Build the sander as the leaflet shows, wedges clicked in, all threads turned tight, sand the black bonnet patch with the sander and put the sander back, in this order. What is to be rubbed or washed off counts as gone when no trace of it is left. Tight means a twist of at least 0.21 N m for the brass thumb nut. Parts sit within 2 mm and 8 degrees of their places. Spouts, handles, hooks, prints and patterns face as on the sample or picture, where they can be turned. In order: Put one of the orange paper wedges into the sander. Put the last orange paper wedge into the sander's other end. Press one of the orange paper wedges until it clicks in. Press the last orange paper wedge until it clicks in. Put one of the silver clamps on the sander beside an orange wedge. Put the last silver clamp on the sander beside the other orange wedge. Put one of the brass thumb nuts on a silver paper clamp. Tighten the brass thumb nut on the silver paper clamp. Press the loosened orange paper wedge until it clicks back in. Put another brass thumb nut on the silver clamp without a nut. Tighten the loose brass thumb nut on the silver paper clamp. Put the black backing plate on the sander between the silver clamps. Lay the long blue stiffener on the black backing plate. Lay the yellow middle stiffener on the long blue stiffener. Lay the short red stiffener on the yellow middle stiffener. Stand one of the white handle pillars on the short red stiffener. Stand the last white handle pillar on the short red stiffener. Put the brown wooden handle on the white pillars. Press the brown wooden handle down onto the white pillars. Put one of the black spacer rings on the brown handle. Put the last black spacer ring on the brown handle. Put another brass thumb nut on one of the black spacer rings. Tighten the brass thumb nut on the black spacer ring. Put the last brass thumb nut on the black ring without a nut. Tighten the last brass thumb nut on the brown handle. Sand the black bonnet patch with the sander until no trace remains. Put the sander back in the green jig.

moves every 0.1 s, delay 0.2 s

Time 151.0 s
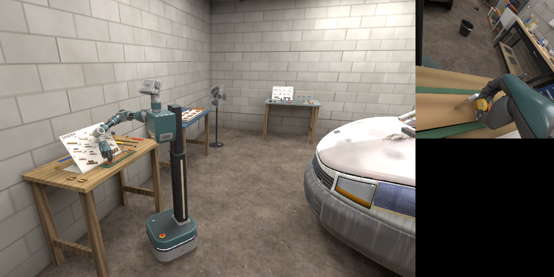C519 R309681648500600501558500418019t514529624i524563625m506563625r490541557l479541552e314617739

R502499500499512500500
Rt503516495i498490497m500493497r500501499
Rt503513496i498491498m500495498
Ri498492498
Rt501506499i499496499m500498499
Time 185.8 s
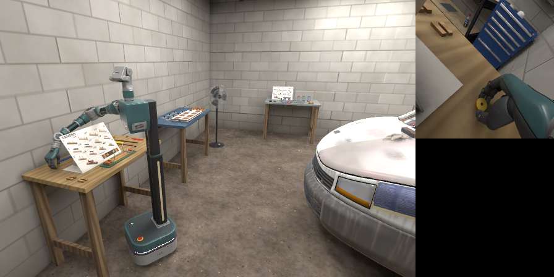C519 R217688629500600500493500400019t515529624i524564626m506562625r490540560l479539554e260606713

R501475500i499494498
R500462499i499493498l500501499
R500456499t501512497m500495498r500501499l500501499
R499453499
R499453499t501513497i498492498r499502499l500501499
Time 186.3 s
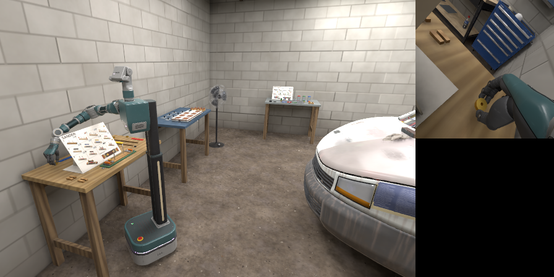C519 R217678629500600500493500400019t515529624i524564625m506562625r490541557l478541552e261602715

R499451499e499482504
R499448499e499481503
R498444499e499480502
R498441498
R498441498
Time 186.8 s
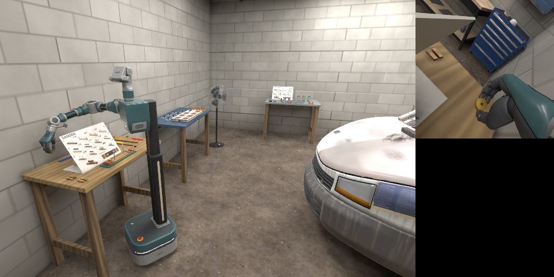C519 R215653628500600500493500400019t515529624i523564625m507562625r490543556l478542551e261593719

R498441497
R500442493
R502443487e495479487
R507446479e492479480
R511449474e493481479
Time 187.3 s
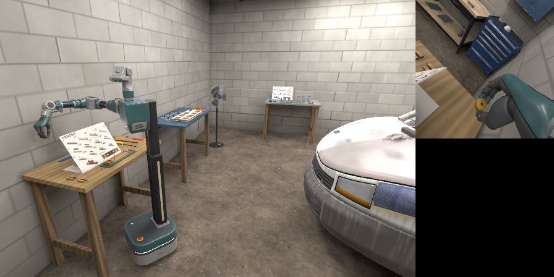C519 R214624627500600500492500400019t515529624i523564625m507562625r490543556l478542551e260585718

R522459469e494484480
R532470466
R542484465501501501500
R547493466
R550499467500502500500
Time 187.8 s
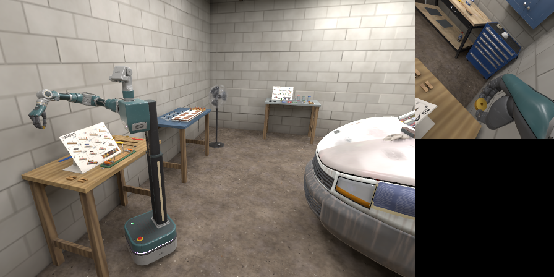C519 R223604612500600500492500400019t515529624i523564625m507562625r490543556l478542551e257576709

R550500467e497491484
R550500467500502500500
R550500467
R550500466500501500500
R549502467500501499500e498489470
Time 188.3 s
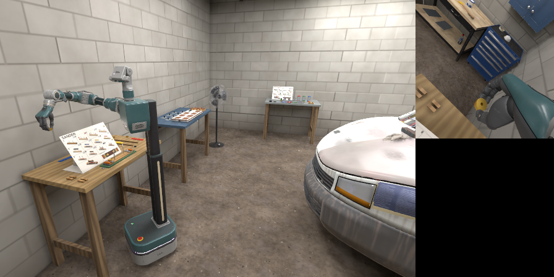C519 R247603595499600500489500401019t515529624i523564625m507562625r490543556l478542551e256571701

R548507468500502499500
R547514469
R544525471500502500500
R539534474
R534541478499502500500e500510470
